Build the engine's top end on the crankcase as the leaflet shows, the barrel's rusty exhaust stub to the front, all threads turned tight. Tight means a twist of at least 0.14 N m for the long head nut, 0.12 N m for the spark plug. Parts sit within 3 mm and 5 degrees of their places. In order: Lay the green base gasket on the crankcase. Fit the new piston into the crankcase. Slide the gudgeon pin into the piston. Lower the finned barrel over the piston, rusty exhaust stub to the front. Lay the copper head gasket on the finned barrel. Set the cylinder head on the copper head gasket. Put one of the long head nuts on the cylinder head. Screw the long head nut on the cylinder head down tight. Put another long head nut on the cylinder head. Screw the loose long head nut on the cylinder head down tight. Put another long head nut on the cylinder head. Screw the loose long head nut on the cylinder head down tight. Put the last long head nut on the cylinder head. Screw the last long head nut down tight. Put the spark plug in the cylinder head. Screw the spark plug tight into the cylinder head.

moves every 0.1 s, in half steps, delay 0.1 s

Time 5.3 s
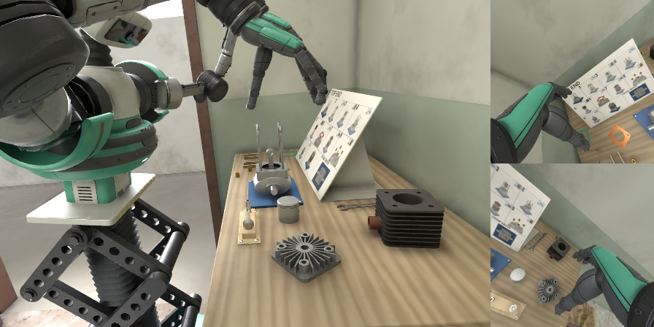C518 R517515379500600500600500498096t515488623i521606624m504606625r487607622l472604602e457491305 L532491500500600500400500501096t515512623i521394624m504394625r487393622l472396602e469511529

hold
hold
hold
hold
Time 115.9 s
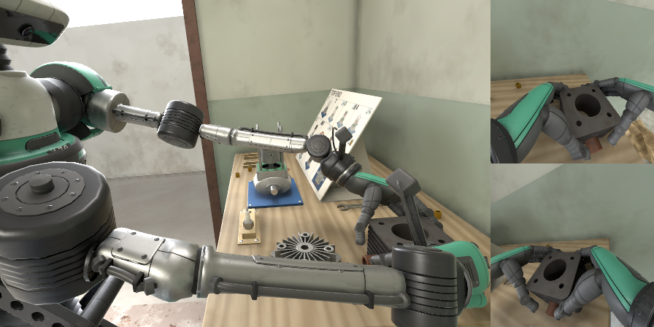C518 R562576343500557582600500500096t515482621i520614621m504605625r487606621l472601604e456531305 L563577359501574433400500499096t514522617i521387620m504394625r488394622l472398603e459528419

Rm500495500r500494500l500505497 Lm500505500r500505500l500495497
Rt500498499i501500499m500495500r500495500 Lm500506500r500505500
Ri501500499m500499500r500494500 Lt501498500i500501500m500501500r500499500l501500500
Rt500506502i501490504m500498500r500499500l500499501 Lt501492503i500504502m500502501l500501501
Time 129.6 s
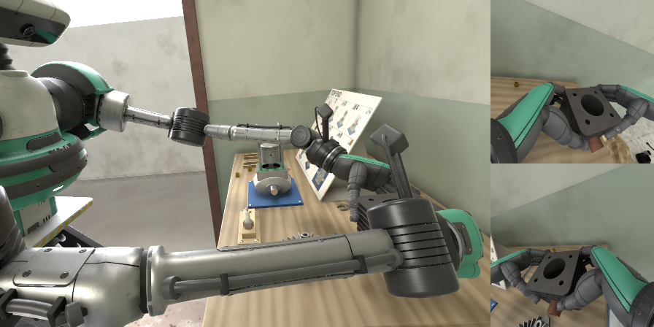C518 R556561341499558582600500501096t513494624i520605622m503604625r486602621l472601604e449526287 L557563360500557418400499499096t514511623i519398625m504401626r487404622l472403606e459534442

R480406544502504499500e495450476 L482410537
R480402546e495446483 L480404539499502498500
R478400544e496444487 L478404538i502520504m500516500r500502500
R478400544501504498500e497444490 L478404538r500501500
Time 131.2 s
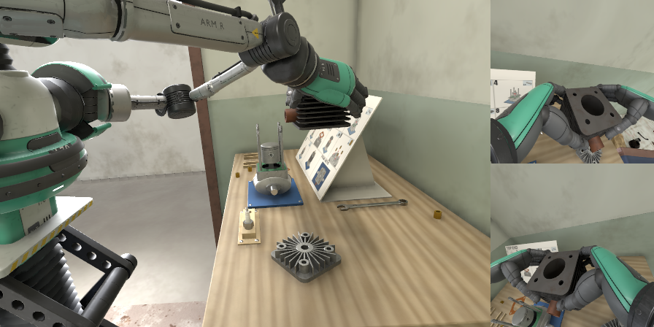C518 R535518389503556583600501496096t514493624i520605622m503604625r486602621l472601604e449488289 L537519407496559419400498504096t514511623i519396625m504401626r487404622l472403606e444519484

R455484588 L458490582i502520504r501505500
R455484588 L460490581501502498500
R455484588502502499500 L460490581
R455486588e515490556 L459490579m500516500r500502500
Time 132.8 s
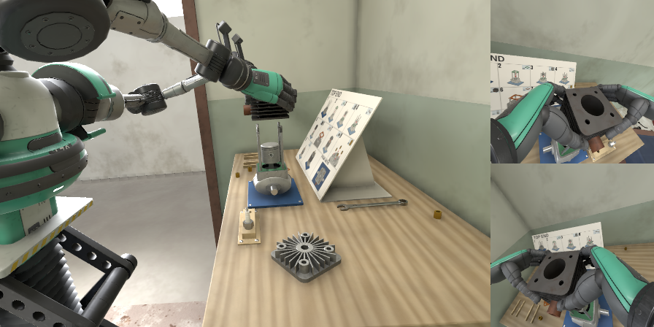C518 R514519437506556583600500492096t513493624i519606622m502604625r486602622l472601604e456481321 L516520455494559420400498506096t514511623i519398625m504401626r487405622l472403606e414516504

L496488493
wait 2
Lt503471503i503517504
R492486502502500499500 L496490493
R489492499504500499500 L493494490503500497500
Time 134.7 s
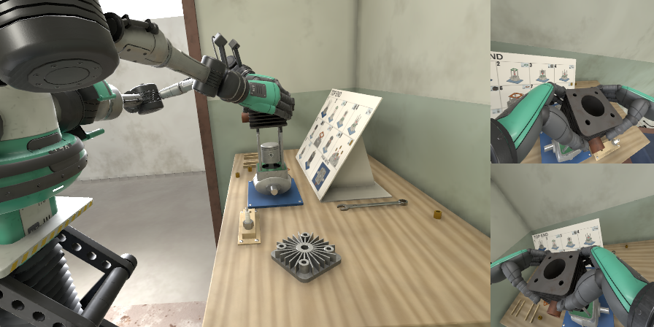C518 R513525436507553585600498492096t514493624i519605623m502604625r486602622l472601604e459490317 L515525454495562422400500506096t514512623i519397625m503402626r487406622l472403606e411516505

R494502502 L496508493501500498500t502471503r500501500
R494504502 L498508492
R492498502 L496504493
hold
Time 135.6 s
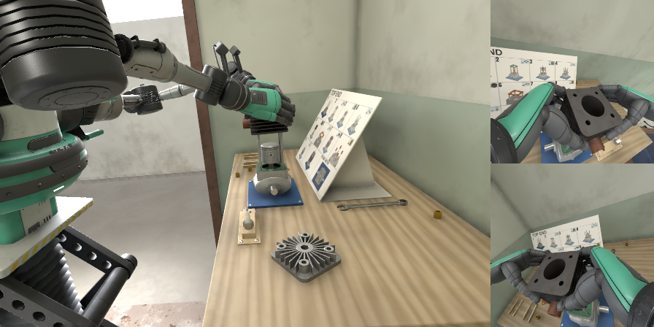C518 R513528436507552585600498492096t513493624i519605622m502604625r486602622l472601604e460494317 L515529454496562422400501506096t514512623i520397625m503402626r487406622l472403606e410517505

R500522500 L499528496
R498522501 L499528496
R498516499e505528503 L497522497
R496512499e504530501 L497518497
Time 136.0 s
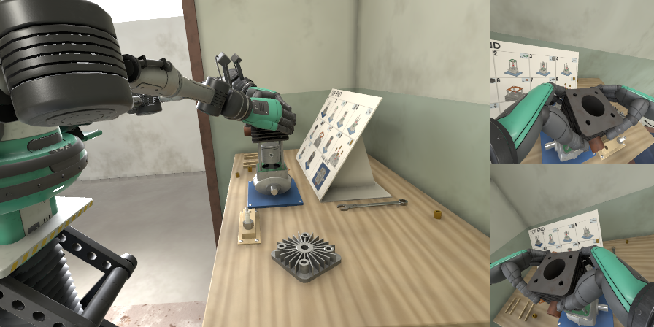C518 R513536436507553585600498493096t513493624i519604622m502604625r486602622l472601604e461500317 L515536455496562422400501506096t514512623i520397625m503403626r487406622l472403606e410518505

R498508499e502522501 L497514497
R498508499e503516503 L497514497
R498506499e502508506 L497508497m501514500
R496508499e501508504 L497512497
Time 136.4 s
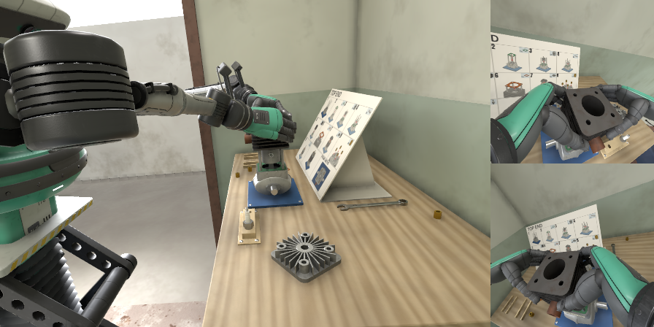C518 R513540436507552585600498493096t513493624i519604623m502604625r486602622l472601604e461504317 L515540455496562422400501506096t515512623i520397625m503403626r487406622l472403606e409518505

R498498499e501504502
Re501500504 L497496497
hold
hold
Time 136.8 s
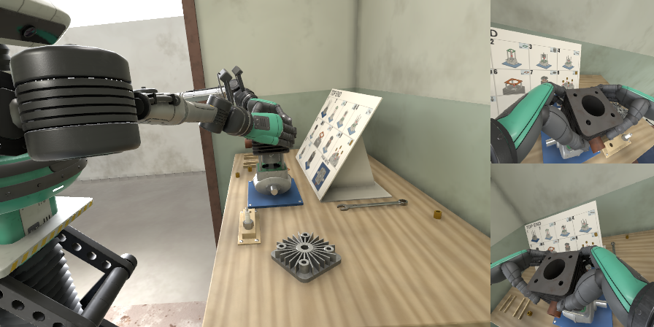C518 R513543436507552585600498493096t513493624i519604623m502604625r486602622l472601604e461506317 L515543455495562422400500506096t515512623i520397625m504403627r487406622l472403606e409519505

R499502498 L498504499
R501518498 L500520500
R501528498 L500530500
R501528498 L500530500t501470502i501517503r501498500
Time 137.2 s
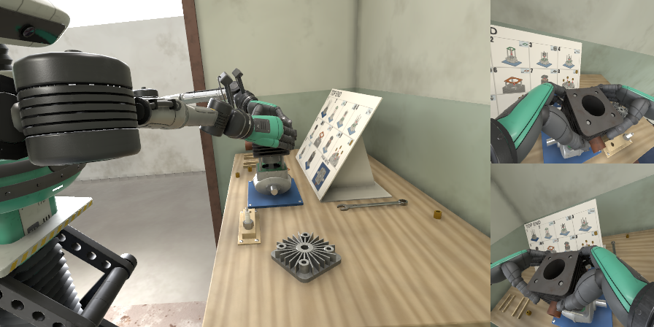C518 R513546436507552585600498493096t514493624i520604623m502604625r486602622l472601604e461510317 L515547455495562422400501506096t515512623i520397625m504403627r487406622l472403606e410520505

R499524498 L499524498
R499518498e499532502 L499520498
R499512498e498528501 L499514498m500515499r500504500
R499512498e499518502 L501514498
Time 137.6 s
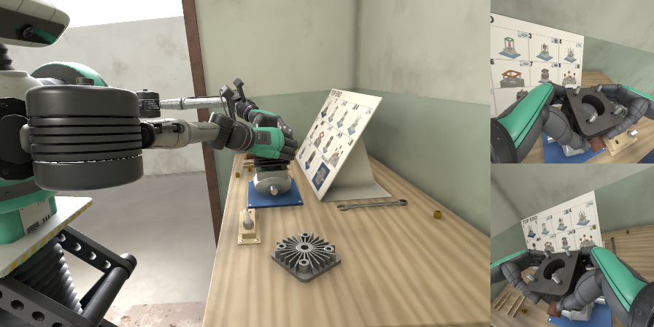C518 R513552436507552585600498493096t514493624i520604623m502603625r486602622l472601604e461517317 L515553455495562422400501507095t515511623i520399625m504402627r488405622l472403606e410521505

R499512498e501510504 L501512498t500471502m500516499r500502500
R499510498e501506504 L501510498r500497500e500498500
R499504498e501502504 L501506498
Rt504539500i500481505m502475499r501497500l500499501e501500504 Lt500467503i501519502m500520498r500504500l501502501
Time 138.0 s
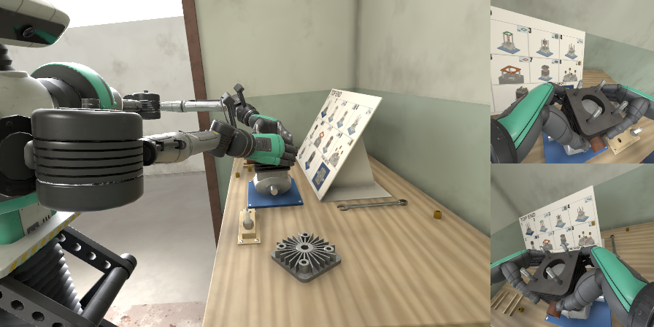C518 R514555436507552585600498493093t515494624i520603623m503602625r486600622l472601604e461519317 L515556455495562422400501507092t515510623i520401626m504404627r488406622l472403606e410522505

Ri500478506l500494503 Lt500464504r500504500l501506502
Rl500493504 Lt499463504r500504500
R499504502t501534501i500484504m500486500l500496502 L499504496t501466504i500515501m501512499r500502500l500503501
Rt500512502i500493502m500496500r500499500l500503499 Lt500488503i500505501m500504500r500501500l500498500
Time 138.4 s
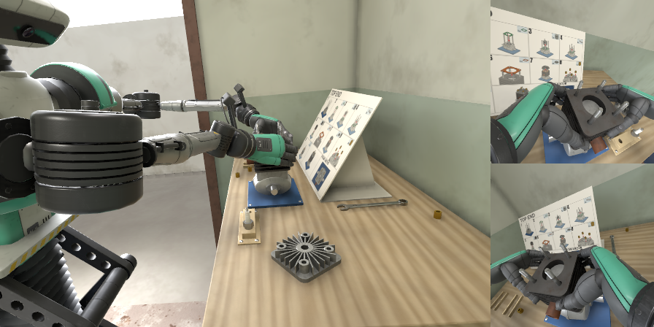C518 R514555436508552585600498493094t516493624i520605624m504600626r487599622l472596607e461519317 L516556455496562422400501507091t515511623i521404626m503406626r488408622l473408608e410522505

Rt500501500i500498500m500501500r500501500l500505497 Lt500499500i500499500m500499500r500498500l500495498
Rt500501501m500501500r500502500l500506497 Lt500499500r500497500l500495498
Rt500499500i500501500m500503500r500503500l500505497 Lt501501499i500498500m500498500r500496500l500496498
Rt500499500i500502500m500503500r500503500 Lt501501500i500498500m500497500r500496500l500497499
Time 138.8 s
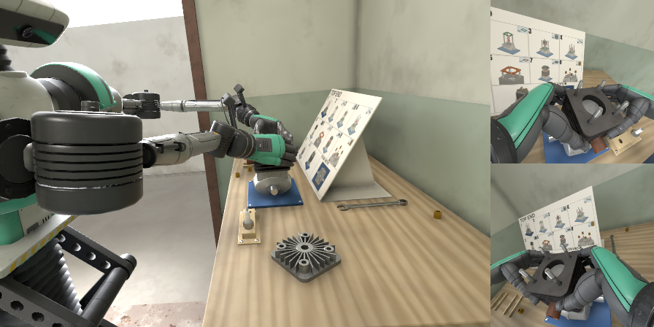C518 R514555436507552585600498493096t515491624i520604624m504602626r487601622l472599605e461519317 L516556455496562422400502506095t515513622i521402626m504404626r488406622l473403606e410522505

Rt500496499i500503499m500505499r500506499l500506497 Lt501503499i500495499m500492500r500492500l499494497
Rt500490496i500506497m500510496r500511496l499516489 Lt500507497i500488495m500486497r500485497l500490494
Rt500485493i501509494m500512494r501511495 Lt499511494i500484492m500484494r500485495l501491494
Rt500489494i501510494m500507496r501508496 Lt500508495i500484490r500488495
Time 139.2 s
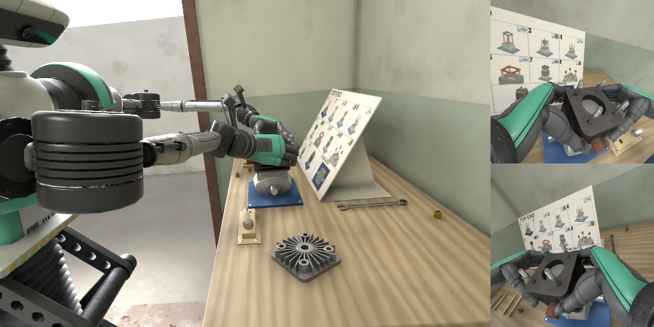C518 R514555436507552585600498493096t515483621i520611622m504610623r487610620l472610598e461519317 L516556455496562422400502506096t515519620i521393624m503393625r488393621l473396603e410522505

Rt500497497i501510492m500503498l500504496 Lt500502498i501489493
Rt500502500i501508492l500501499 Lt502498501i501499498
Ri500500498l500499500 Lt502498501i500504502
Rt500501501i500495503l500499501 Ll499496498
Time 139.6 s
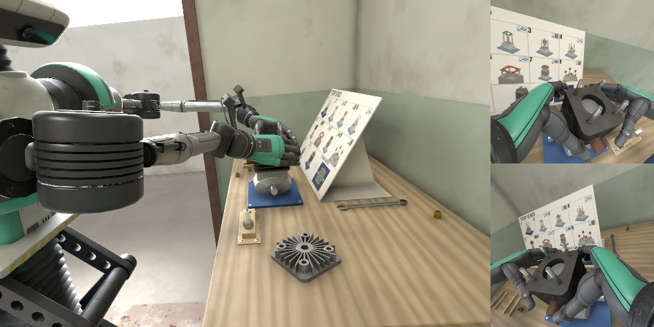C518 R513556436507552585600498493096t516477617i521620616m504615620r488616617l472615594e461519318 L515557455496562422400502506096t515524617i521381616m503385620r487385617l474394601e410522505

Rl500499501 Lt501499500
Lt498499500l499496497
Ll499496497
Lm501500500
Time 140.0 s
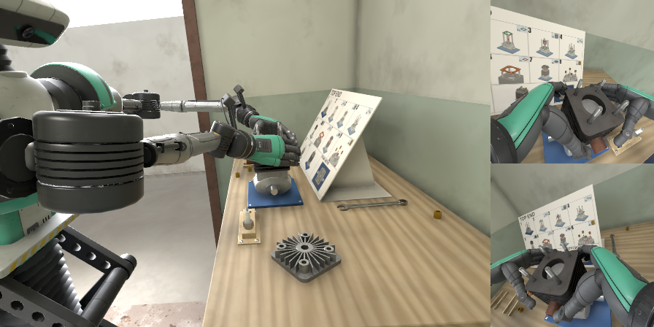C518 R514556436507552585600498493096t515478618i521615618m504615620r488616617l472613596e461519318 L515556455496562422400502506096t516522618i521385619m503385620r487385617l473389598e410522505

hold
hold
R498488480 L499488519
R496478459e497480461 L501478539
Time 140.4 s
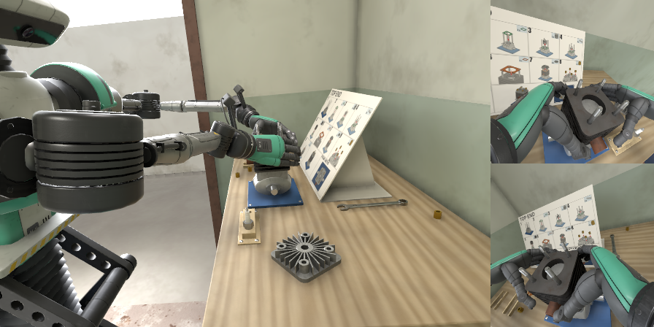C518 R514556436507552585600498493096t515478618i521615619m504615620r488616617l472613596e461519318 L515556455496562422400502506096t515522618i521385619m504385620r487385617l472387596e410522505

R497470447e493472450 L503470551
R498470444e490472447 L503472553498502501500
R508474443502492501500e488472445 L510474553492504502500
R517482447505482503500 L516480554487508504500
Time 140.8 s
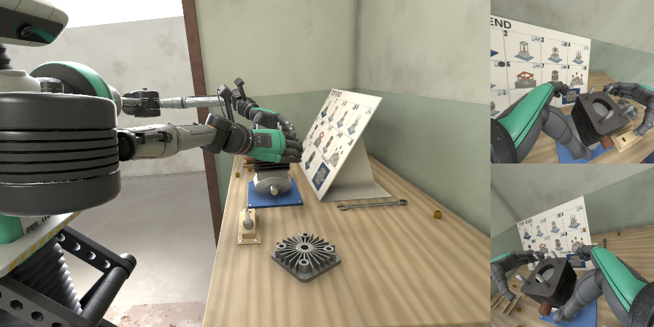C518 R513549423506552585600498494096t515478618i521615619m504615620r488616617l472613596e459513305 L516550467495561421400501507096t515522618i521385619m504385620r487385617l472387596e411521504

R531486449507470502500 L524486551478514504500
R536490454507468502500 L525492543473516506500
R526490469507478502500 L518496524480512504500
R511492488 L505498509
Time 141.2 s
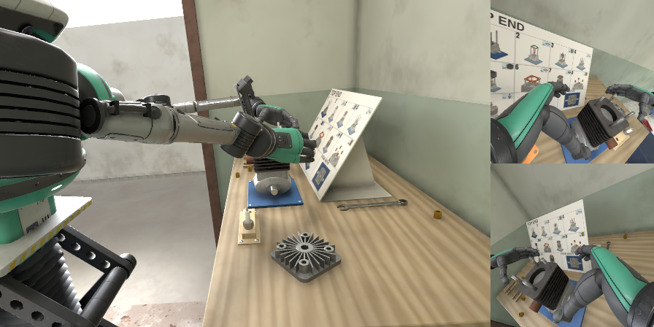C518 R519547415490548587599500512096t515478618i521615619m504615620r488616617l472613596e457505300 L520547475486548413401500516096t515522618i521385619m504385620r487385617l472387596e421526500

hold
R496498501
hold
hold
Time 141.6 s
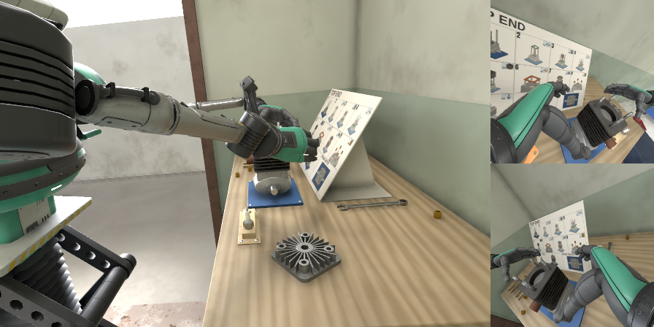C518 R519546414488547588599500514096t515478618i521615619m504615620r488616617l472613596e457502301 L520547476485547413401500517096t515522618i521385619m504385620r487385617l472387596e424526498

hold
R500500500
hold
hold
Li500501500m500501500
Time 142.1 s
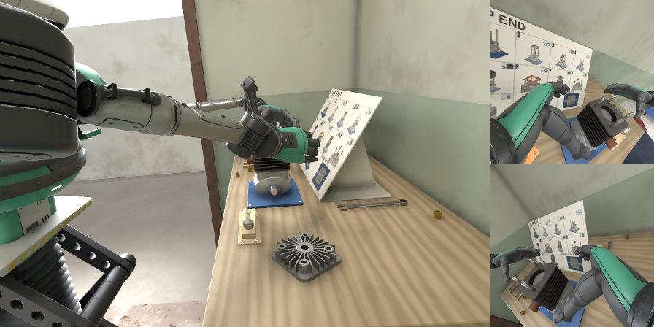C518 R519547414488547588599500514096t515478618i521615619m504615620r488616617l472613596e457502301 L520547476485547413401500517096t515522618i521385619m504385620r487385617l472387596e424526498

Lt500498502i498503502m499519501r500508502l500502501
Lt500495504i496506504m500551490r500540500l501522510
Lt500491505i495508504m501561469r501566479l504556504
Lm502546457r502560453l507568476
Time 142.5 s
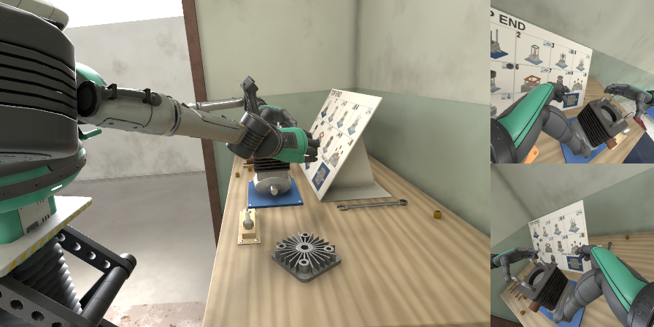C518 R519547414488547588599500514096t515478618i521615619m504615620r488616617l472613596e457502301 L520547476485547413401500517096t515519620i518389622m504423616r487413619l473402604e424526498

Lm502521467r503532453l506547455
Lm501507484l503517463
Lm501502494l500501482
Ll500499495
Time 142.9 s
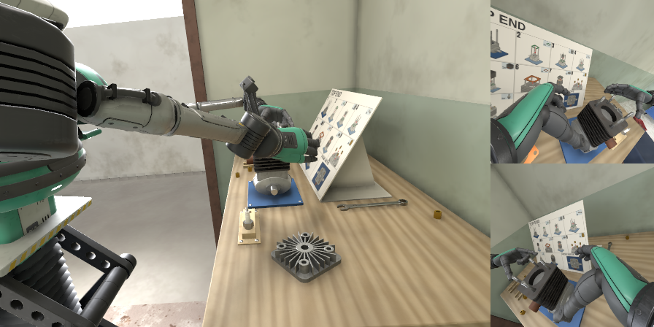C518 R519547414488547588599500514096t515478618i521615619m504615620r488616617l472613596e457502301 L520547476485547413401500517072t515512623i515394623m506456576r490460568l478462562e424526498

Lr500500498l501500498
Ll501500499
Lt500495502i500504502
L497506505507496502500t500489501i500514502
L495518512520490503500t500489501i500518497
L492524515526484503500t500488500
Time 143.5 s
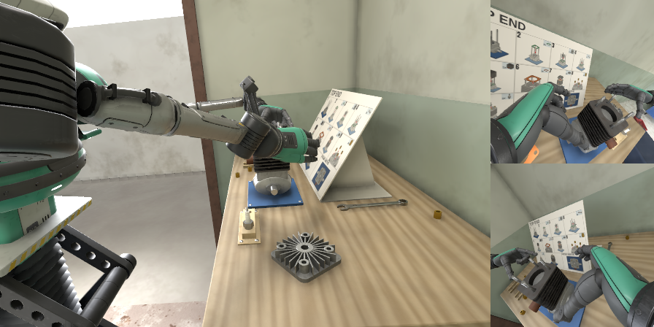C518 R519547414488547588599500514096t515478618i521615619m504615620r488616617l472613596e457502301 L520548476486550414401499515061t515506624i515404626m507456575r490460566l479461560e422525499

L492526515528484502500t500493499i500510488
L493524517528484502500t500497498i501511486
R500500500 L494526516528484502500t500494493i501511488
L494526516528484502500t501489485i501510494
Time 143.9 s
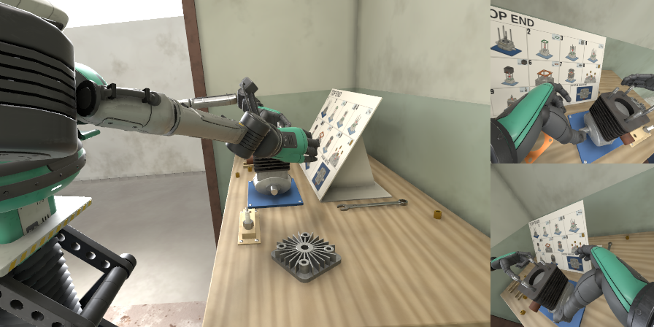C518 R519547414488547588599500514096t515478618i521615619m504615620r488616617l472613596e457502301 L519554480493564424400495504043t515496624i516420613m507456575r490460566l479461560e416523502

L494526514528484502500t501489484i501509499
L494528514528484502500t500490488i500505500
L494528514528484502500t500491495i500504500
L494528514528484502500t501490498
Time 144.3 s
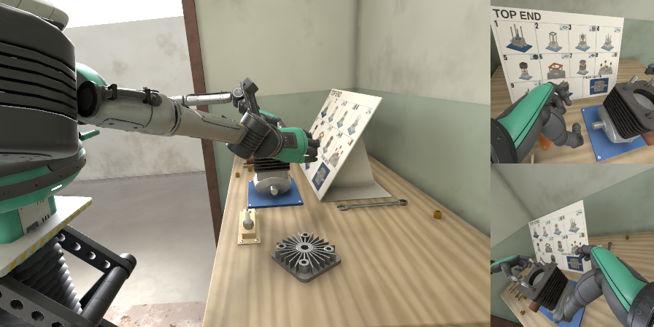C518 R519547414488547588599500514096t515478618i521615619m504615620r488616617l472613596e457502301 L518561484501580440401494490022t516482607i517432608m507456575r490460566l479461560e409518505

L494528516528482502500t500499499i500503499m500500499r500500499
L494528516528482502500t500504500i500501500m499500500
L494526514528484502500t500500501
L494526514528484504500t501497501
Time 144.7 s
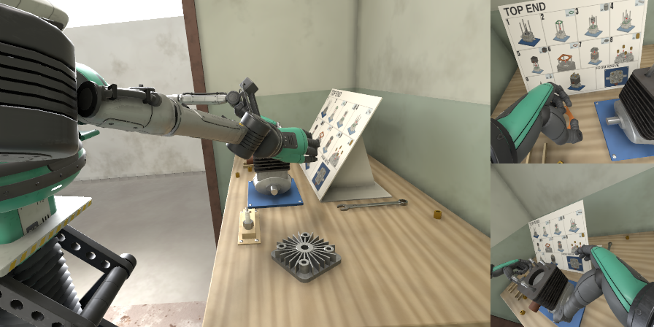C518 R519547414488547588599500514096t515478618i521615619m504615620r488616617l472613596e457502301 L517568488506590457403496477019t516479606i517434607m506456574r490460566l479461559e406516507

L496528514528484504500t501496500
L496528514528484502500t500497499i500501500
L496530514528484502500t500492497i501508497m500500498r500499498l500499498
L494528514528484502500t500497500i500500501m501500500r500499500l500499500
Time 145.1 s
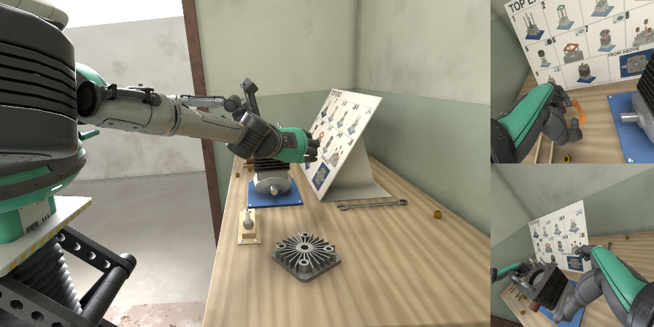C518 R519547414488547588599500514096t515478618i521615619m504615620r488616617l472613596e457502301 L516574492508597477406499465013t517474606i517434607m506456574r490460566l479461559e406516507

L496528514526484503500t500500501i500498501r500500501l500500501
L497518509519490501500m500500501
L499508504
hold
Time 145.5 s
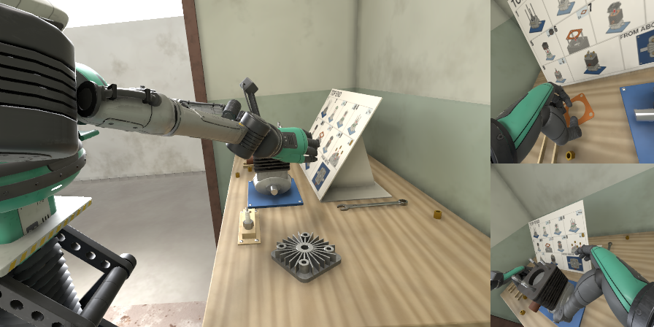C518 R519547414488547588599500514096t515478618i521615619m504615620r488616617l472613596e457502301 L515579495508599493410504458012t517472607i518434608m506457574r490460566l479461560e407518506

hold
hold
L496522501500498500500
L491546505
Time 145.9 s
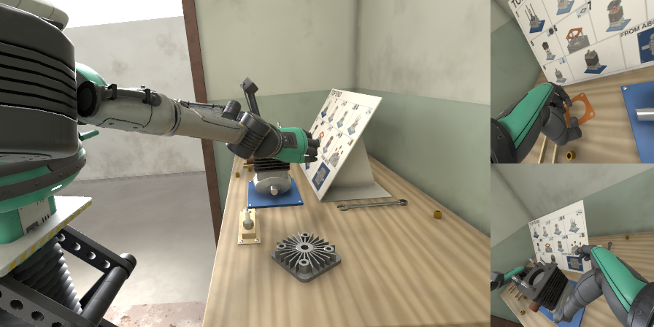C518 R519547414488547588599500514096t515478618i521615619m504615620r488616617l472613596e457502301 L515579495508599493410505457012t517473607i518434608m506457574r490460566l479461560e407518506

L491550505
L495538504500498500500
L496528501
L498522501
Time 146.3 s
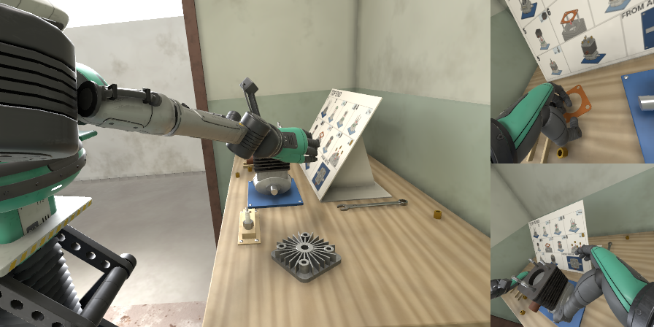C518 R519547414488547588599500514096t515478618i521615619m504615620r488616617l472613596e457502301 L514589496508599493410504456012t517473607i518434608m506457574r490460566l479461560e407520506

L498518501
L500518500
L500516500
hold
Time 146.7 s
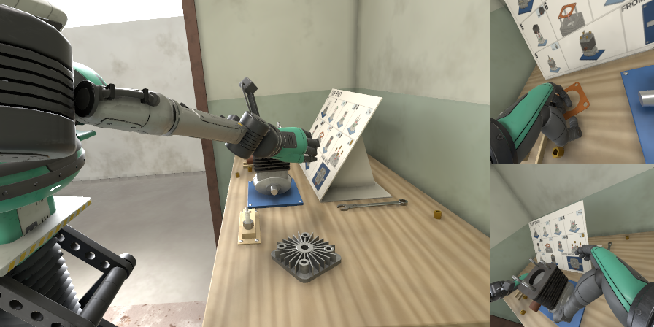C518 R519546414488547588599500514096t515478618i521615619m504615620r488616617l472613596e457502301 L514591496508599493410505456011t517472605i518434608m506457574r490460566l479461560e407521506

L501514502
Lt501501502
hold
L501512502t501501503
hold
Li499500500
hold
Lt501502503
hold
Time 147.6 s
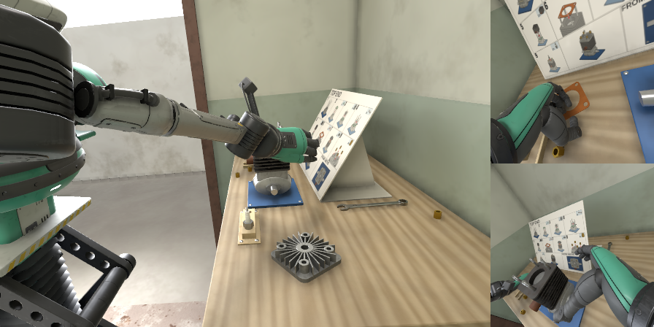C518 R519546414488547588599500514096t515478618i521615619m504615620r488616617l472613596e457502301 L513591496508599493410504456011t517472606i517434608m506457574r490460566l479461560e407521506

Lt500499502i500503500
Lt500496501i501505500
Li501505500
L502512501i500505500
Li500505500
Lt500497501i500505500
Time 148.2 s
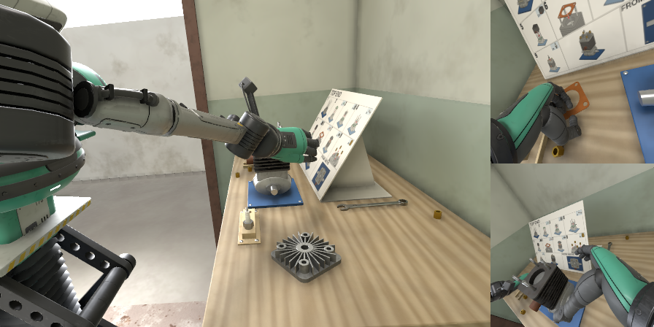C518 R519546414488547588599500514096t515478618i521615619m504615620r488616617l472613596e457502301 L513591496508599493410504456006t517469605i518439608m506457574r490460566l479461560e407521506

Lt500497501i500505500
Lt500497501i500505500
Lt501500500i500502499
L498512501t501496498i501505497m500500498r500500498l500500498
Lt501493497i502507495m500500497r500500497l501500497
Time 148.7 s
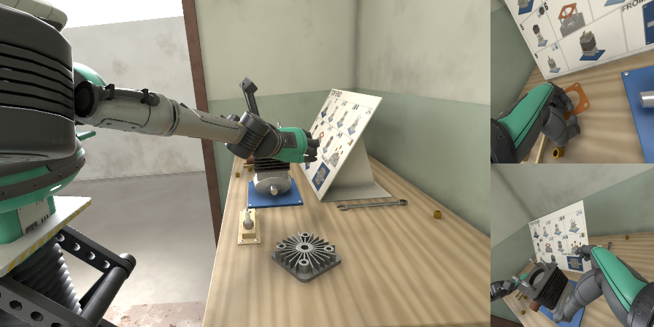C518 R519546414488547588599500514096t515478618i521615619m504615620r488616617l472613596e457502301 L514591496509599493410505456002t517467606i518443608m506457574r490460566l479461560e408521506

Lt501492497i502509495m500500497r500500497
Lm500500497r500500497l501499497
Lm500500497r500500497
Lm500500497r500500497l501500498
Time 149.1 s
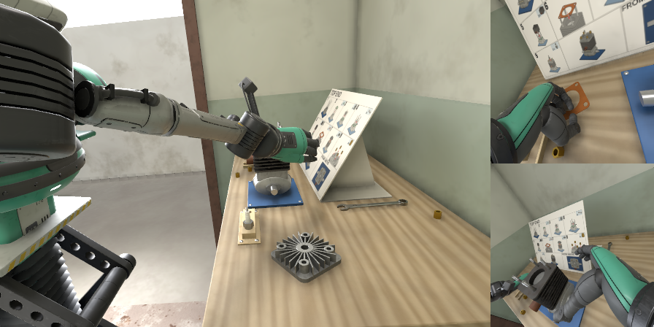C518 R519546414488547588599500514096t515478618i521615619m504615620r488616617l472613596e457502301 L514591496509599493410505456002t518466606i519442608m506457570r490460562l479460556e407521506

Lm500500497r500500497l500500498
hold
L500510500m500500497r500499497l500500498
L500504500
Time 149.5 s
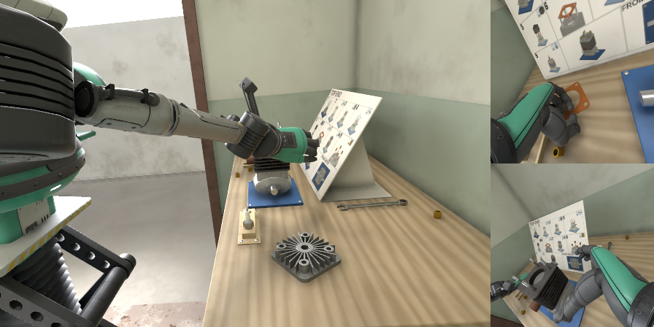C518 R519546414488547588599500514096t515478618i521615619m504615620r488616617l472613596e457502301 L514591496509599493410505456001t518466606i519442608m506457566r490460559l479460553e407521506

L500498500m500499497r500499498l500499498
L500490500
L500482500
L500476500m500499499r500499499l500499499
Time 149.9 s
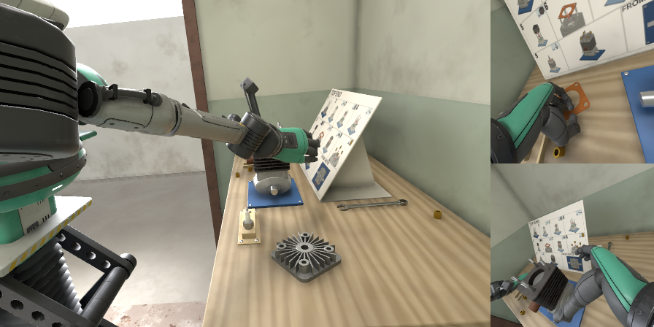C518 R519547414488547588599500514096t515478618i521615619m504615620r488616617l472613596e457502301 L514590496508599493410504456002t518466606i519443608m506456563r490459557l478459551e407520506

L500474500
L500474500
L500476500r499498499
L500484500
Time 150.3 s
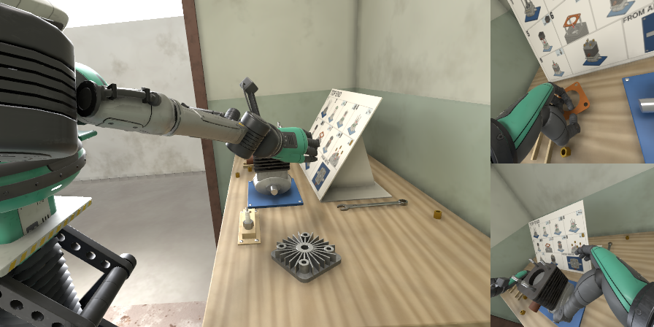C518 R519547414488547588599500514096t515478618i521615619m504615620r488616617l472613596e457502301 L514584496508599493410504456002t518466606i519443608m506455562r490458556l478458551e406519506

hold
hold
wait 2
L498470486500490500500
L500438471500480500500
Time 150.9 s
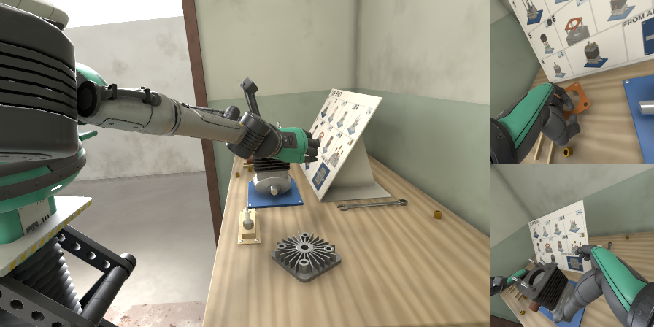C518 R519547414488547588599500514096t515478618i521615619m504615620r488616617l472613596e457502301 L514584496508599493410504456002t518466606i519443608m506455562r490457556l478458551e406518506

L500414458500470500500
L498404452500466500500
L498398451500464500500e537498491
L500398450500464500500
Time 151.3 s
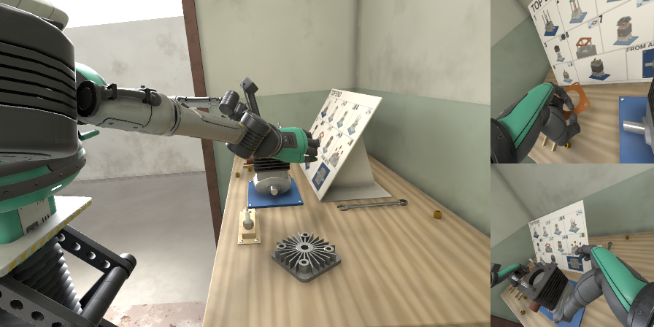C518 R519547414488547588599500514096t515478618i521615619m504615620r488616617l472613596e457502301 L514568489510599495420504440002t518466606i519443608m506455562r490457556l478458551e409518506

L499398448500464500500
L499398448498462501500
L499400448498462501500
L500406446498464501500
